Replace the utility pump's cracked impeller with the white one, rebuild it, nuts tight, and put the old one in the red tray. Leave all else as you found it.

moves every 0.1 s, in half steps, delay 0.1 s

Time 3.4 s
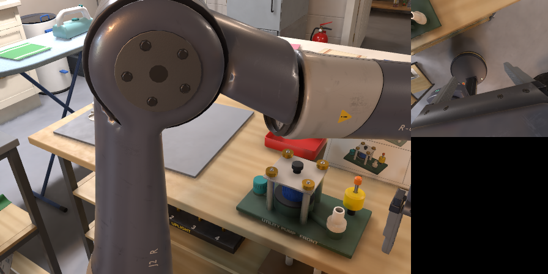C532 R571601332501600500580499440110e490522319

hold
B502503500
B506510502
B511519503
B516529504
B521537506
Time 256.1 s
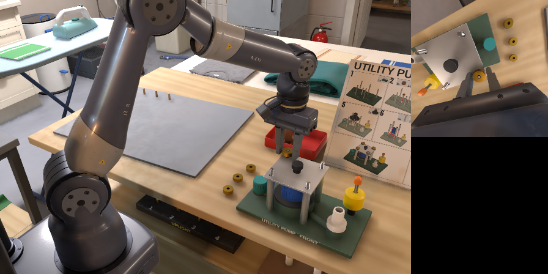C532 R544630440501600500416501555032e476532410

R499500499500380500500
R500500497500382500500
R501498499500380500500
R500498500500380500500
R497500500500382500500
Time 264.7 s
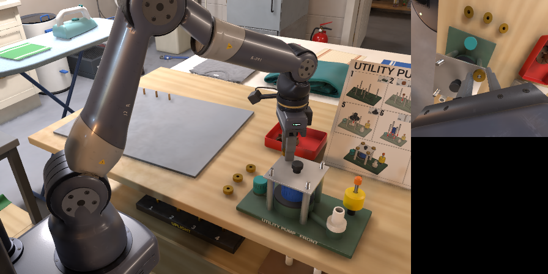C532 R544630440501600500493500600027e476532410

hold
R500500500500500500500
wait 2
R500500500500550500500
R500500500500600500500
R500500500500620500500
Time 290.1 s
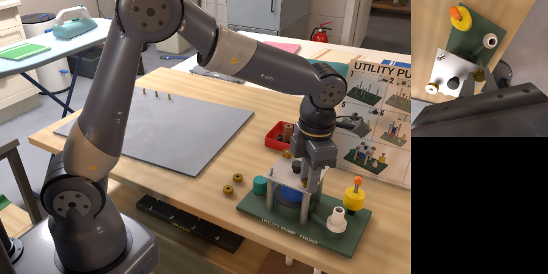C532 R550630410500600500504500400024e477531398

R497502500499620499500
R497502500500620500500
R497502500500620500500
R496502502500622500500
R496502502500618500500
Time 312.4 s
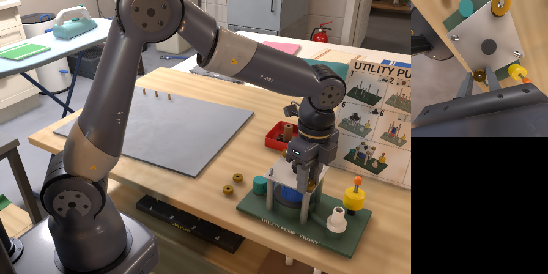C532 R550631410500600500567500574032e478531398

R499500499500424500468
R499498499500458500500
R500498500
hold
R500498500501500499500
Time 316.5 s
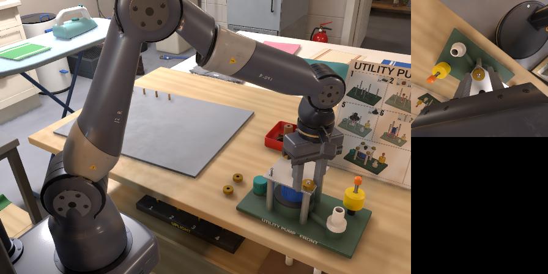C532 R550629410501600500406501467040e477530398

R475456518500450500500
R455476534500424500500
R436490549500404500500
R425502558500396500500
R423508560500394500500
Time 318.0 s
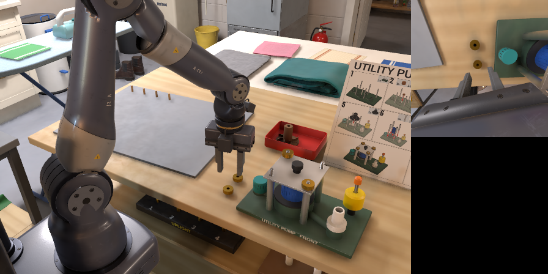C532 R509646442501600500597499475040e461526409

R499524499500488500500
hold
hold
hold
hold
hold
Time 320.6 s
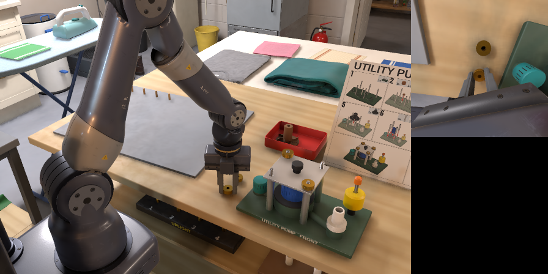C532 R509659442501600500600499490024e470530415

R520414494500452500500
R534402490500440500500
R548396487500434500500
R555402485500434500500
R563410482500434500500
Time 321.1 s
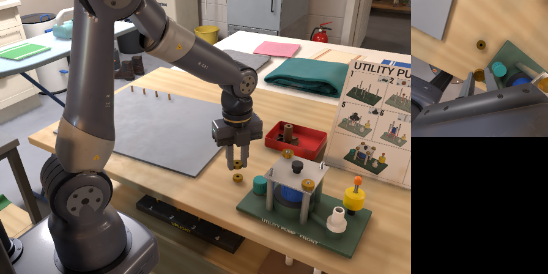C532 R516636440501600500594499534024e459524406

R577432478499436501500
R591454475499436501500
R602470472500434500500
R606478470501434499500
R606484470499436499500
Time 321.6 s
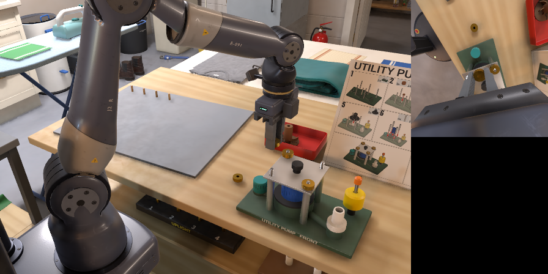C532 R538619434500600500557500582024e467527404

R599490472499440499500
R577504478501450499500
R553518484501462499500
R527530492499476499500
R508532497499488499500
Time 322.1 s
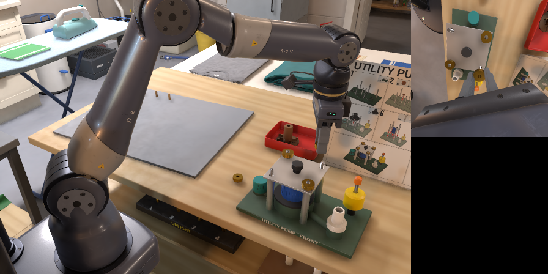C532 R561619428500600500510500599024e484535405

R500520500
R497506500
hold
hold
hold
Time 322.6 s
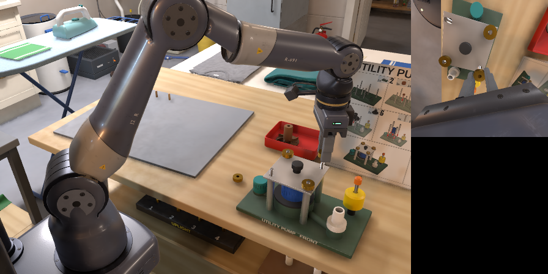C532 R562623428501600499505501600024e486537406

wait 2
R499504499
R497510500
R497512500
R499512499
R499512499
R499510499
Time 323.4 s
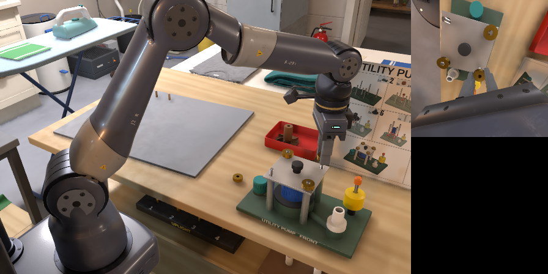C532 R562626428501600499505501600024e486537406

hold
R500500500
hold
hold
R497506500
R499514499500506500500
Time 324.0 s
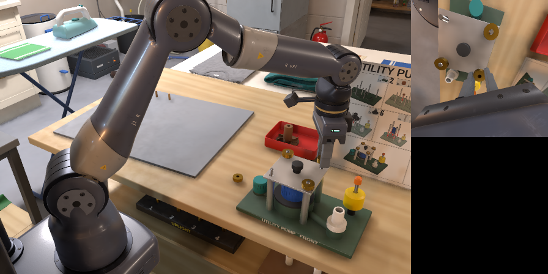C532 R562628428501600499505501600024e487538406

R499512499500548500500
R499504499501594499500
R499500499500614500500
R499500499500618500500
R499500499500622500500
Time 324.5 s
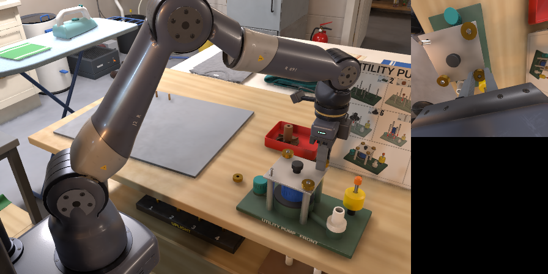C532 R562630428501600500558500581024e487538406

R499500499500620500500
R499500499500618500500
R499500499500618500500
R499500499500620500500
R499500499500620500500
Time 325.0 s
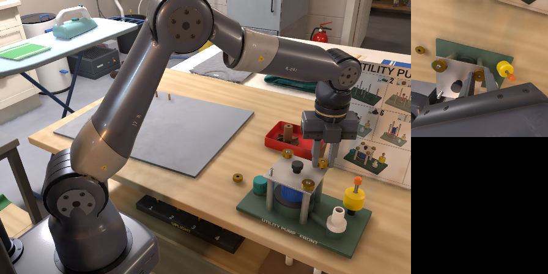C532 R562630428500600500598500482024e488538406

R499500499499620499500
R499500499499620499500
R499500499500620500500
R497500500500622500500
R497500500500620500500
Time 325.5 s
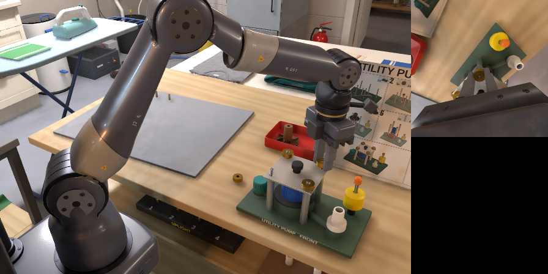C532 R562630428501600500527500404024e488538406

R497500500500618500500
R497500500500620500500
R497500500500620500500
R497500500500618500500
R497500500500620500500
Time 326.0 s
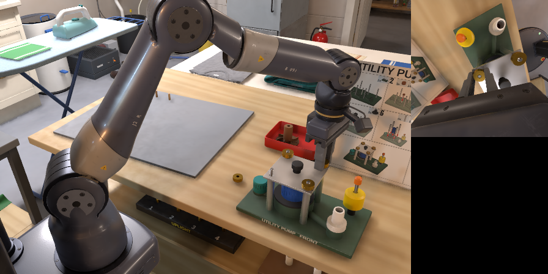C532 R562630428501600500425501434024e487538406

R497500500500620500500
R497500500500620500500
R497500500500618500500
R497500500500614500500
R497500500500598500500
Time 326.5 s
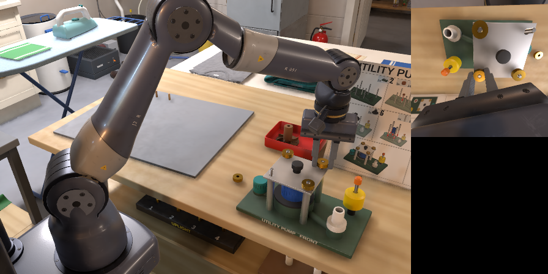C532 R562630428501600500408501539024e487538406

R497502500500574500510
R497502500500540500508
R499500501500514500500
R500498500
R499498499500492500500
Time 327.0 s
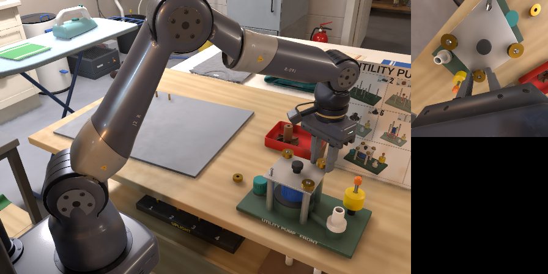C532 R562630428501600500443501583032e487538406

R499498499500450500500
R499498499500406500500
R500498500500386500500
R500498500500380500500
R499498499500380500500
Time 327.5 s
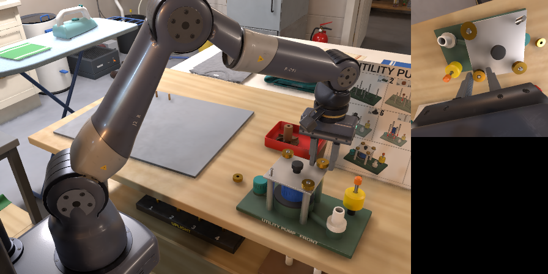C532 R562630428501600500407501538032e487538406

R499500499500382500500
R499500499500382500500
R499498499500382500500
R499498499500382500500
R499498499500380500500
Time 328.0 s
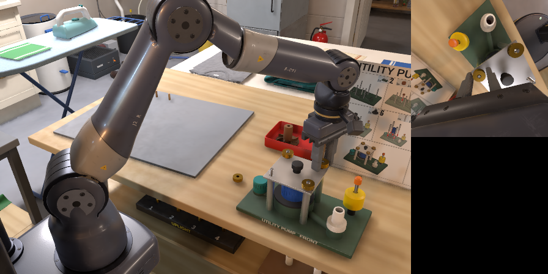C532 R562630428501600500425501433032e487538406

R499498501500380500500
R499498501500378500500
R499500499499378501500
R499500499499380501500
R499498499500382500500
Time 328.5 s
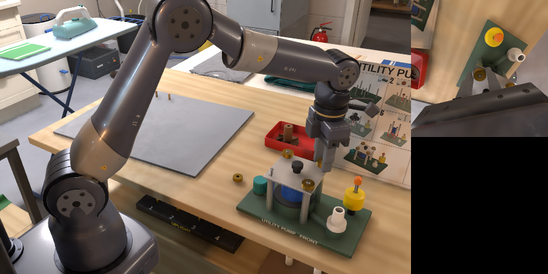C532 R562630428501600500529500404032e487538406

R499498499500384500500
R499498499500382500500
R500498500500380500500
R500498500500380500500
R497500500500378500500
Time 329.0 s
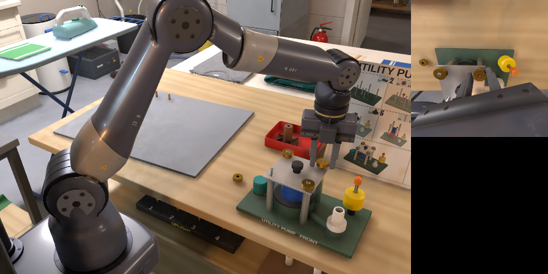C532 R562630428501600500598499483032e487538406

R497500500500380500500
R499498499500382500500
R500498500500382500500
R500498500500384500500
R499498499500402500500
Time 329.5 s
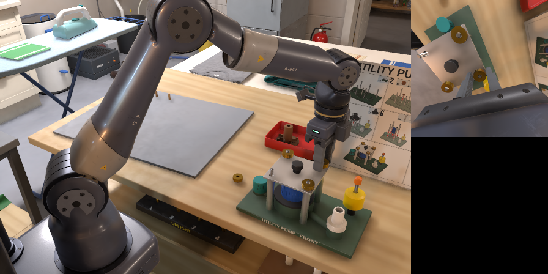C532 R562630428501600500558500581032e487538406

R499498499500424500468
R499500499500458500500
hold
hold
hold
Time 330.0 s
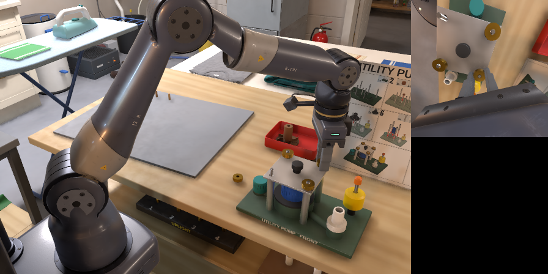C532 R562630428501600500504500600024e487538406

hold
R497500500500550500500
R497500500500600500500
R497500500500618500500
R499500499500618500500
R499500499500618500500
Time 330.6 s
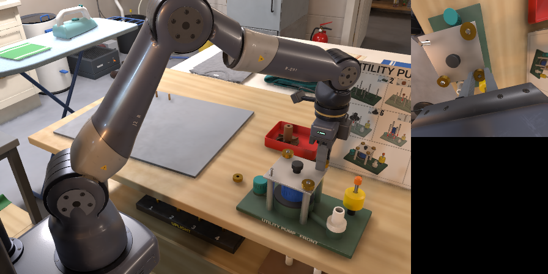C532 R562630428500600500560500580024e487538406

R499500499500620500500
R499500499500618500500
R499500499499618499500
R497500500499618499500
R497500500500618500500
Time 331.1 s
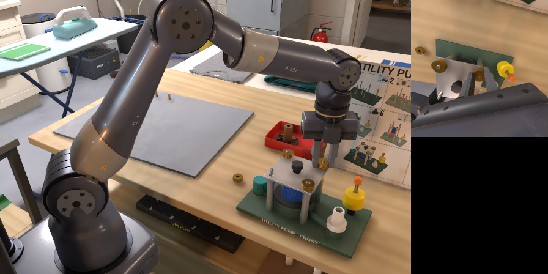C532 R562630428501600500598499482024e488538406

R497500500500618500500
R497500500500618500500
R497500500500620500500
R497500500500618500500
R497500500500620500500
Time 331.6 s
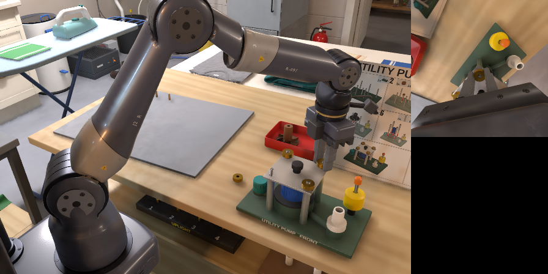C532 R562630428501600500527500404024e488538406

R497500500500620500500
R497500500500620500500
R497500500500622500500
R497500500500620500500
R497500500500620500500
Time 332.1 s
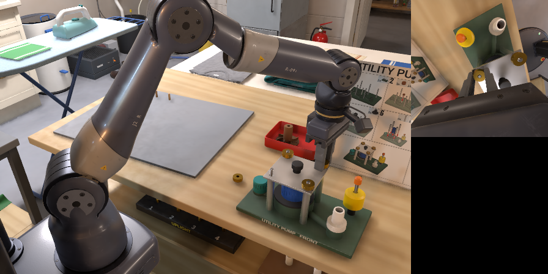C532 R562630428501600500425501434024e488538406

R497500500500618500500
R497500500500620500500
R497500500500618500500
R497500500500614500500
R497500500500600500500
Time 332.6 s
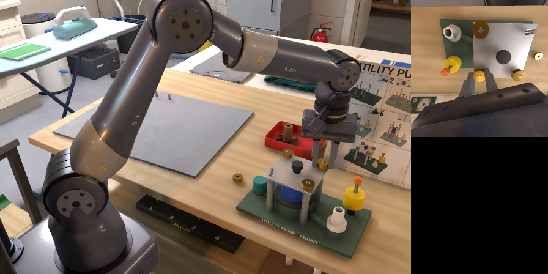C532 R562630427501600500408501538024e487538406

R497500500500576500510
R497500500500542500508
hold
R500498500
R500498500500492500500
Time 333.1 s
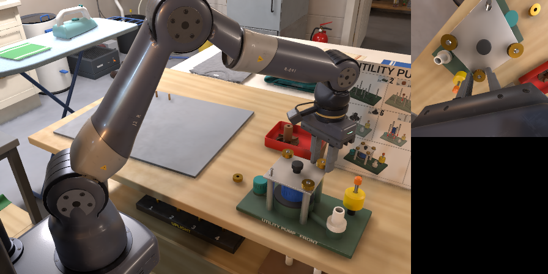C532 R562630428501600500444501583032e487538406

R500498500500450500500
R499498499500404500500
R499500499500384500500
R499500499500380500500
R499498499500380500500
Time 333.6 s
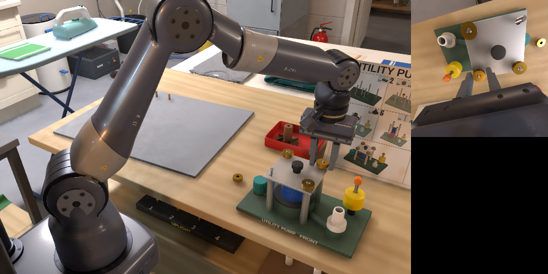C532 R562630428501600500407501538032e487538406

R499498499500382500500
R500498500500382500500
R500500500500382500500
R497500500500380500500
R497498500500380500500
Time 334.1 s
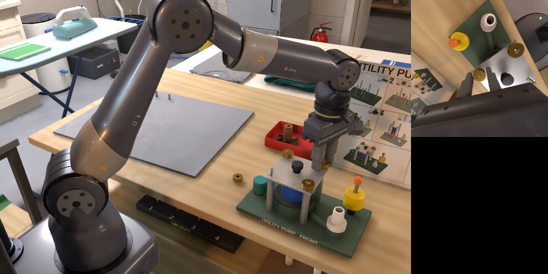C532 R562630428501600500426501433032e487538406

R499498499500378500500
R499498499500382500500
R499500499500380500500
R500500500500380500500
R500500500500380500500
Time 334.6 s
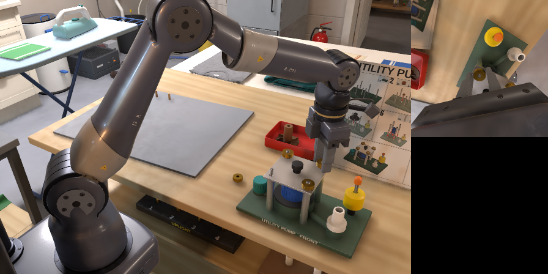C532 R562630428501600500528500404032e487538406

R499498499500380500500
R499498499500380500500
R499498499499382499500
R499500499499380499500
R497498500500378500500
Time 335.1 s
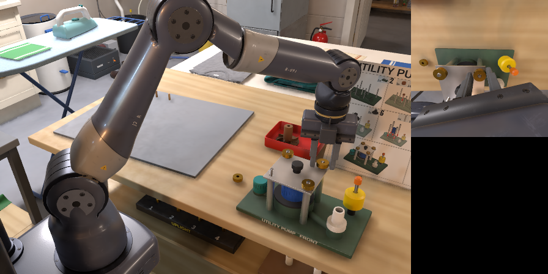C532 R562630428501600500598499483032e487538406

R499498501500380500500
R500498500500382500500
R499500499500382500500
R499500499500382500500
R499498499500402500500
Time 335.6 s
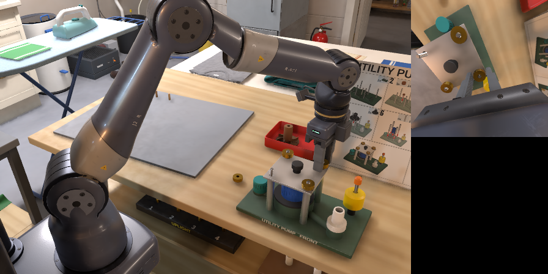C532 R562630428501600500558500582032e487538406

R499498499500424500468
R499500499500460500500
hold
R500498500500498500500
hold
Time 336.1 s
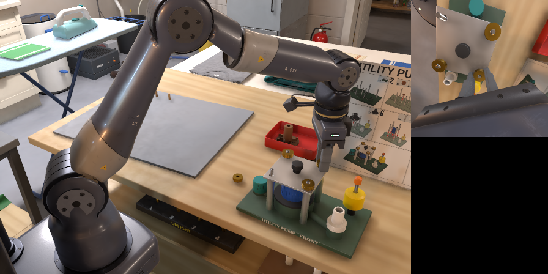C532 R562630428501600500505500600024e488538406

hold
R500500500500550500500
R500500500500600500500
R499500499500620500500
R499500499500618500500
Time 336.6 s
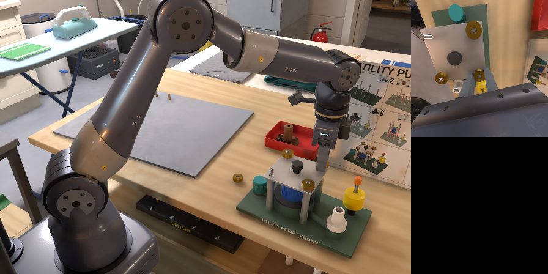C532 R562630428500600500550500587024e488538406

R499500499500618500500
R499500499499618499500
R499500499500622500500
R499500499500620500500
R499500499500618500500
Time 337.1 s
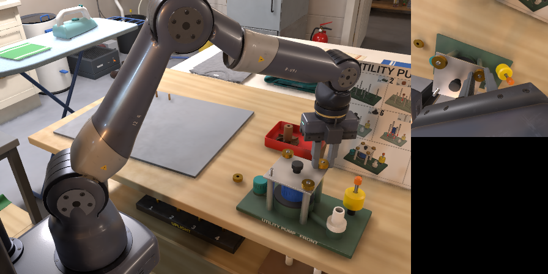C532 R562630428501600500600499493024e488538406

R499500499500618500500
R496500499500622500500
R496500499500620500500
R496500499500618500500
R496500499500618500500
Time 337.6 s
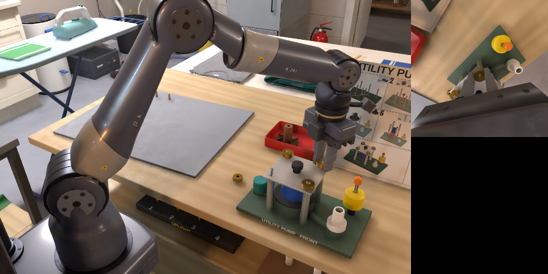C532 R563630428501600500537500407024e488538406

R496500499500618500500
R497500500500620500500
R497500500500622500500
R497500500500618500500
R497500500500620500500
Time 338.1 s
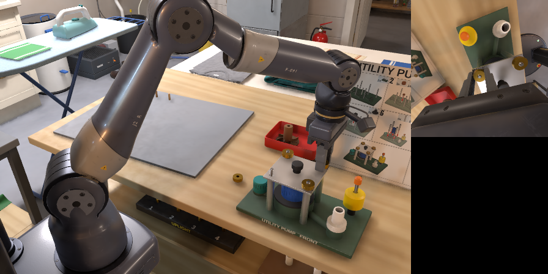C532 R563630427501600500432501426024e488538406

R496500502500618500500
R496500502500620500500
R497500500500618500500
R497500500500620500500
R499500501500616500500
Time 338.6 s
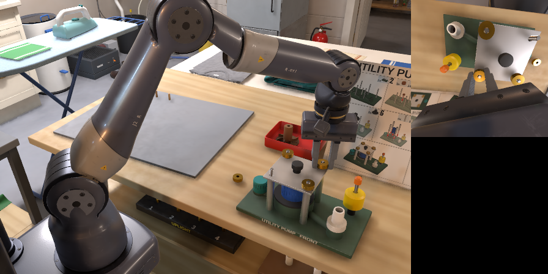C532 R562630427501600500404501529024e488538406

R499500501500598500500
R499500501500574500510
R499500501500542500508
hold
R499498499
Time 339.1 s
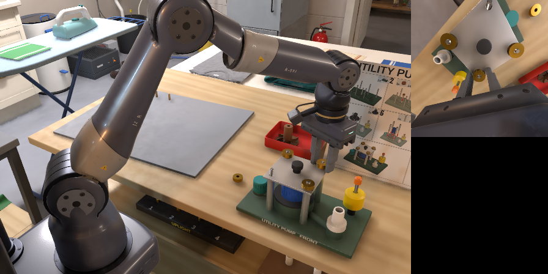C532 R562631428501600500443501583032e488538406

R499498499500492500500
R499498499500450500500
R499498499500406500500
R499498499500386500500
R500498500500382500500
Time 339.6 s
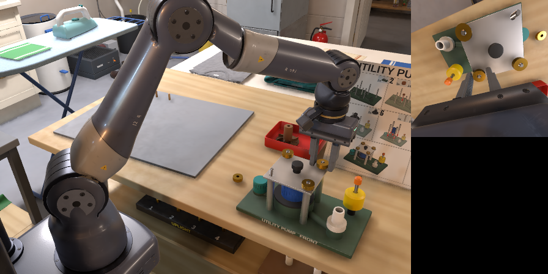C532 R562630428501600500412501548032e488538406

R500500500500380500500
R499500499500380500500
R499498499500380500500
R499498499500380500500
R497500500501382501500
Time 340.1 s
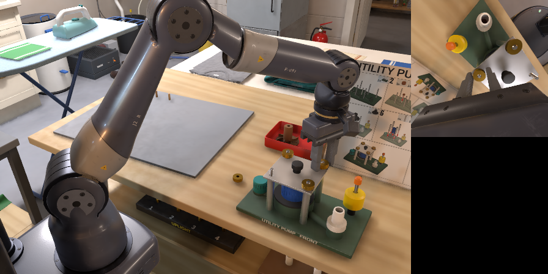C532 R562630428501600500419501442032e487538406

R497500500501380501500
R500498500500382500500
R500498500500382500500
R499500499500382500500
R499500499500380500500
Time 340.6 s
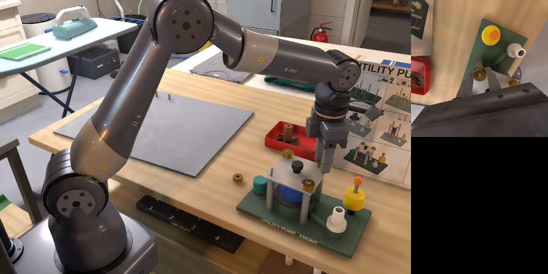C532 R562630428501600500517500401032e488538406

R499498499500380500500
R499498499500382500500
R499498499500382500500
R499498499500380500500
R499500501500382500500
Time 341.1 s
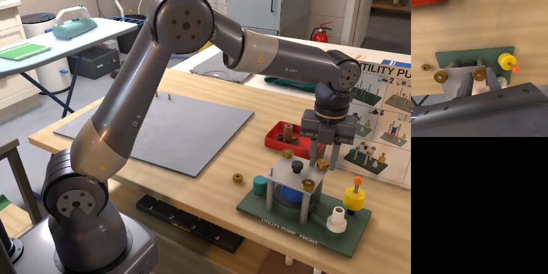C532 R562630428500600500596500472032e488538406

R499500501500380500500
R499498499500380500500
R499498499500380500500
R499498499501380499500
R499500499501386499500
